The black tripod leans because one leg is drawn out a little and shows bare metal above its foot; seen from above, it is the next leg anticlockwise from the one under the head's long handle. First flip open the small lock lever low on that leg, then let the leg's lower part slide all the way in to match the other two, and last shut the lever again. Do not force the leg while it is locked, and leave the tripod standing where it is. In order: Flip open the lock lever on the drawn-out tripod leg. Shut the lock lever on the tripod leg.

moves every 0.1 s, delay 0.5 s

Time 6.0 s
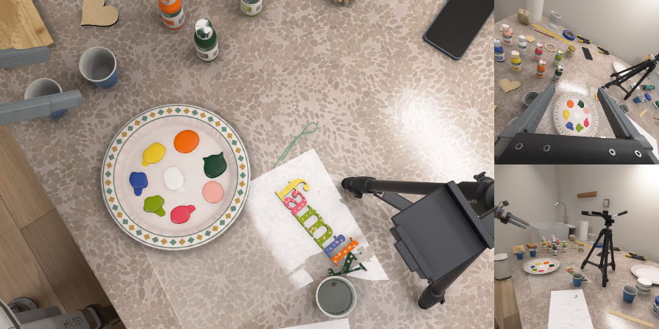C578 R448659312579549537557464426080e399546265

hold
R504500499
R509500497501501500496
R520501494503503501500
R530503491504505502494
R542506486506507503500
R549510482508509504494
R552515478510511504500
R552518477511512505493
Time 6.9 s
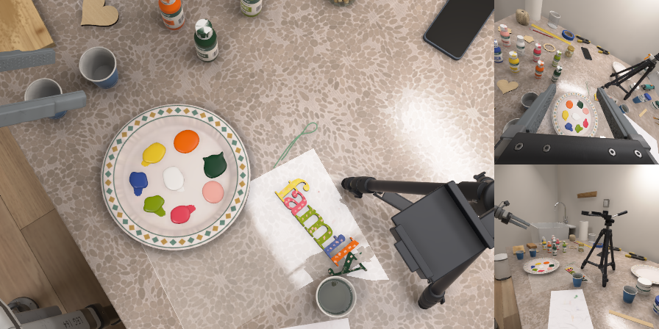C578 R452659311579549536556465425076e401546265

R551521476511512505500
R549523476512513505494
R548526476512513505500
R547528476512513506500
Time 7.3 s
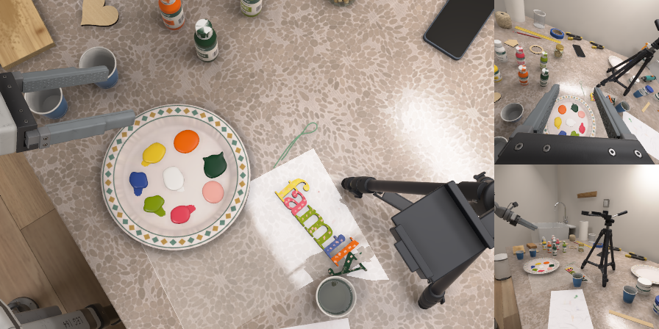C578 R470663305581549532548476416065e411548267

R546530476511513506500
R545532477511513505500
R544533480511512505500
R544535481511512505500
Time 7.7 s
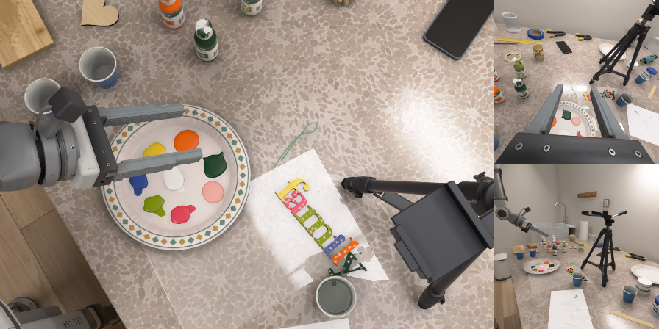C578 R489672295582551525533493406052e426555271

R544536484510511504500
R543537487508509503500
R540535492506506503500
R534531496503503502500e523531499
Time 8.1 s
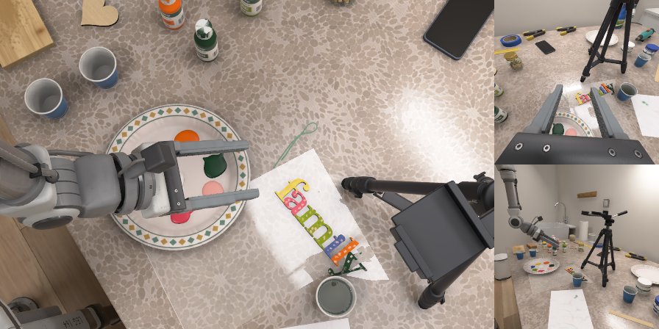C578 R507684287582553519517509402052e443566271

R527524499
R519517500
R510509500
R504504501
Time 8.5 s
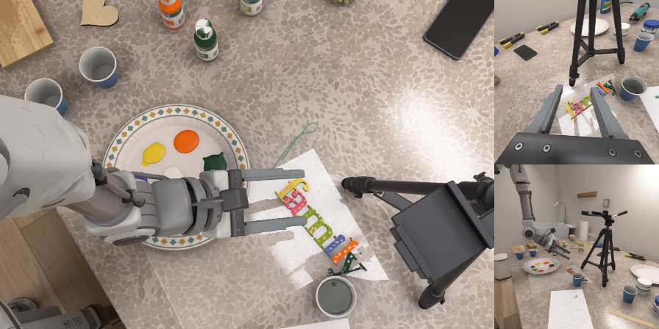C578 R524699281582556515503521402052e458579269

hold
hold
R500500500
R506504500
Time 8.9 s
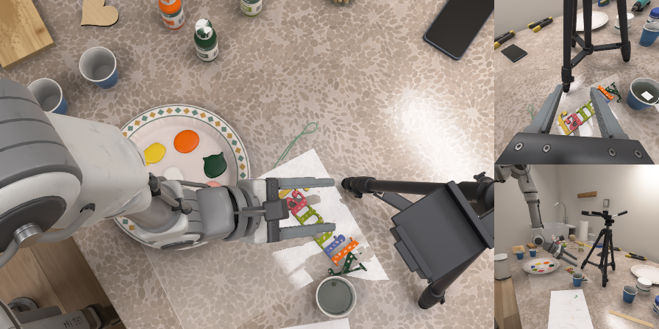C578 R533706281582556515502522402052e463587269

R512509501
R515512501
R514510502500499500500
R511507502
R508506501
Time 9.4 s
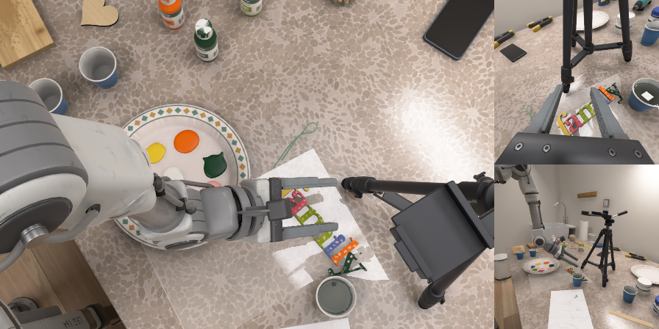C578 R533707281582556515502522402052e463588269

R504504499
R502502497
R501501496
R500503496
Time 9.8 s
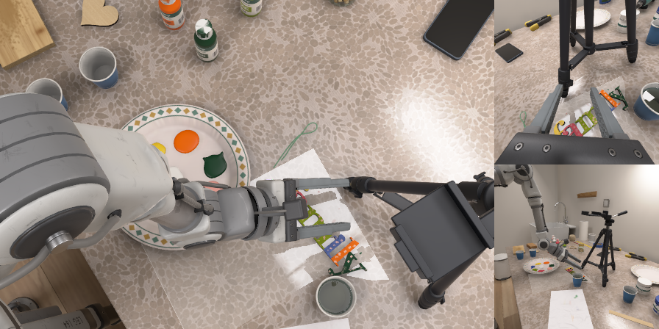C578 R539711282582556515503522403052e466592268

R499503496
R498504494
R498505493500501500497
R499505494
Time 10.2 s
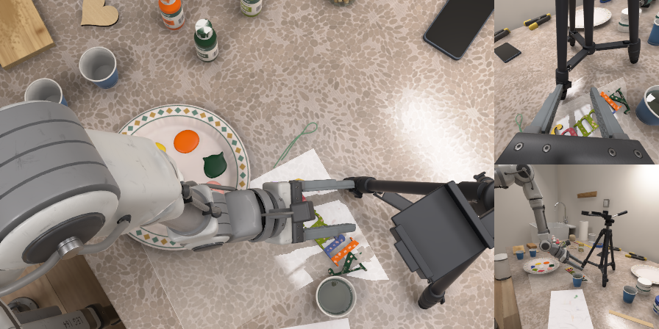C578 R540712281581556515503522403052e467593268

R499504496500500500500
R500503495
R501503495
R501503497
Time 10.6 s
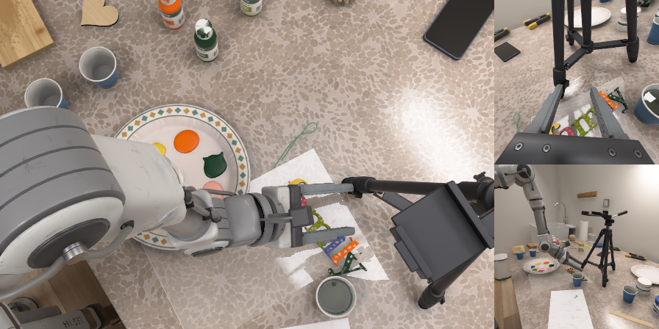C578 R540713279582556515503522403052e468594267

R499500502
R497498509
R496496517
R498495521
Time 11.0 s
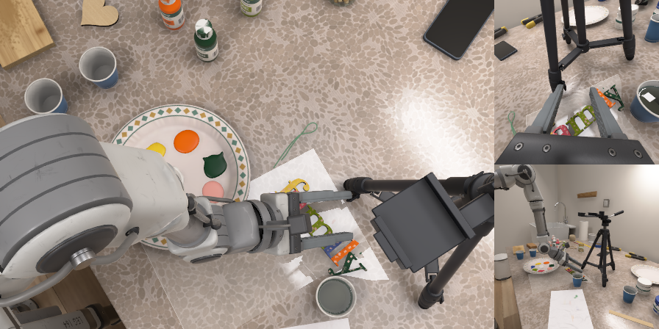C578 R539714278582556516503522403049e469596266

R500495521
R501497517
R500499510
hold
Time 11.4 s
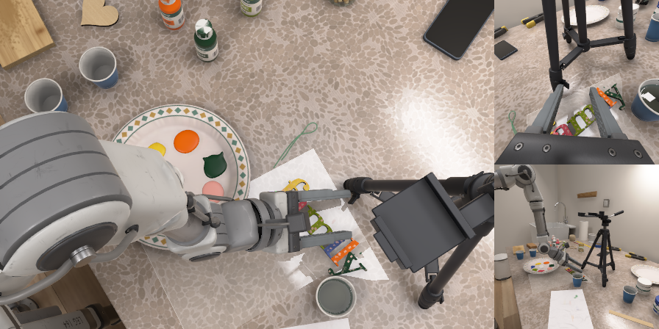C578 R539714282582556515503522403049e468595268

hold
R503500501
R505500502
R504500503
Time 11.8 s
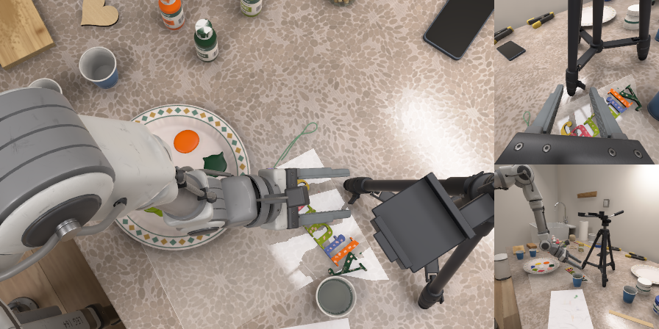C578 R539713287582556515503522403049e465595271

R501500504
R498499505
R497498506
R496497507
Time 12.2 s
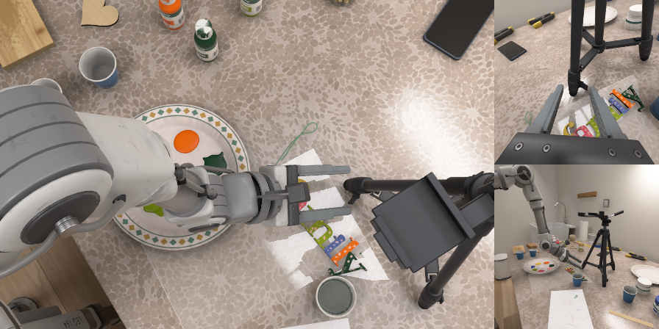C578 R540713288582556515503522403049e465595271

R497497507
R499498506
R500499506
R501500505
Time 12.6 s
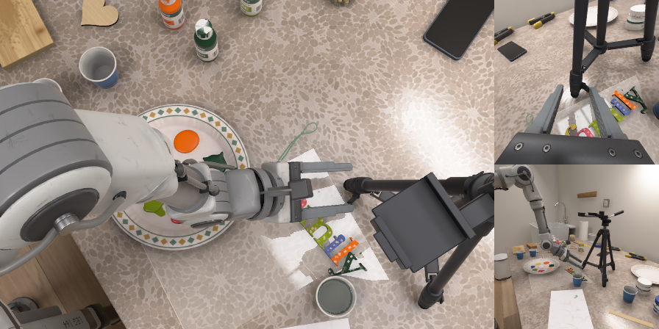C578 R539712289582556515503522403049e465595272

R501500504
hold
R500500501
hold
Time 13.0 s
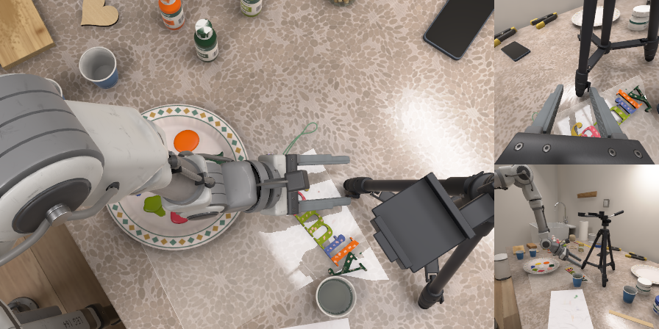C578 R539711292582556515503522403049e464594273

hold
R496498499
R491494497500500500531
R483488494
R476481493
R468474494
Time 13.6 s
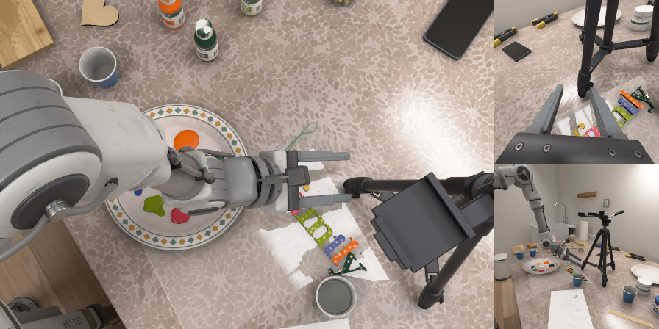C578 R539712292582556515503522403049e463594273

R465469494
R466470495e477467500
R471473496
R479480498
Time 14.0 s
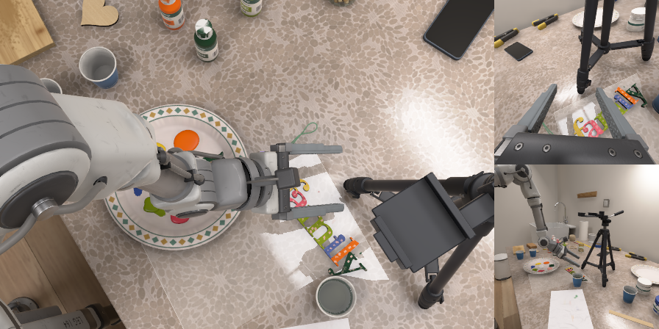C578 R533707290582556515503522403080e461589273

R487487498
R494494499
hold
hold
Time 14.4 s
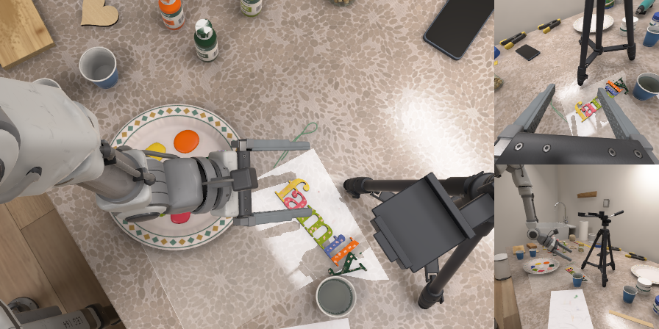C578 R520696289582556515503522403080e453576272

hold
hold
hold
hold
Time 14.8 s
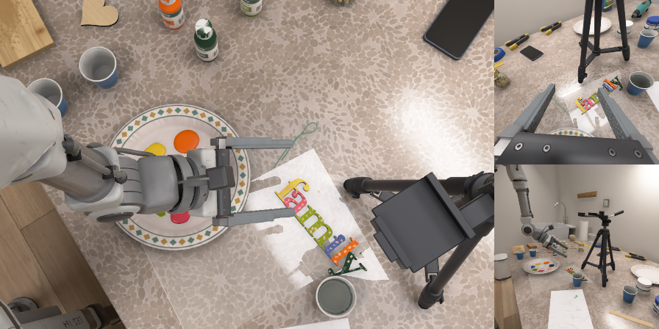C578 R516692288582556515503522403080e450573272

hold
hold
hold
hold
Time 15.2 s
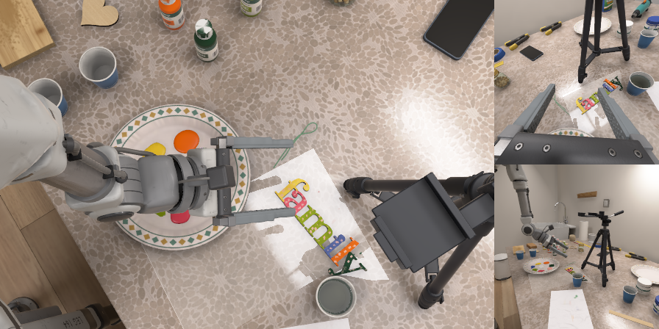C578 R516692288582556515503522403080e450573272

hold
hold
hold
hold
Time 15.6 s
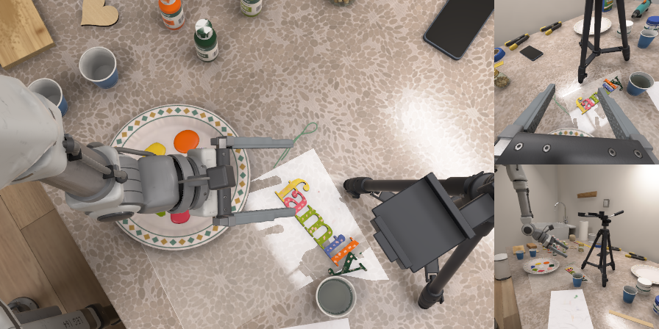C578 R516692288582556515503522403080e450573272

done
